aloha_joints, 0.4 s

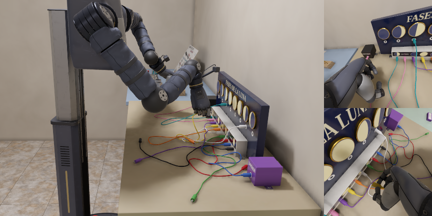R joints 36 -2 -61 88 14 -104 143, 476 88 106, 15 51 -85, 27 -84 -46, 0, tips 18 36 106, 19 57 108, 7 45 62, -10 43 56, -22 42 51. L joints -17 89 -38 141 -6 -62 136, 336 329 137, 22 -27 -94, -76 -64 0, 12, tips 17 -28 106, 17 -66 107, 6 -44 74, -10 -40 66, -21 -39 59. Torso joints 824. Base. Camera 375 -1306 558, -6 95 -30, 100 8 2
[-0.297, 1.553, -0.657, 2.461, -0.103, -1.079, 2.376, 0.12, 0.017, -0.028, 0.106, 0.017, -0.066, 0.107, 0.006, -0.044, 0.074, -0.010, -0.040, 0.066, -0.021, -0.039, 0.059, 0.633, -0.027, -1.072, 1.544, 0.246, -1.818, 2.497, 0.00, 0.018, 0.036, 0.106, 0.019, 0.057, 0.108, 0.007, 0.045, 0.062, -0.010, 0.043, 0.056, -0.022, 0.042, 0.051, 0.824, 0.000, 0.000, 0.000]

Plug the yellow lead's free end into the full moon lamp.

[-0.297, 1.556, -0.657, 2.462, -0.102, -1.079, 2.378, 0.12, 0.017, -0.028, 0.106, 0.017, -0.066, 0.107, 0.006, -0.044, 0.075, -0.010, -0.040, 0.066, -0.021, -0.039, 0.059, 0.729, -0.024, -1.056, 1.405, 0.341, -1.762, 2.633, 0.00, 0.021, 0.058, 0.090, 0.024, 0.034, 0.090, 0.007, 0.045, 0.062, -0.010, 0.044, 0.055, -0.021, 0.041, 0.051, 0.824, 0.000, 0.000, 0.000]
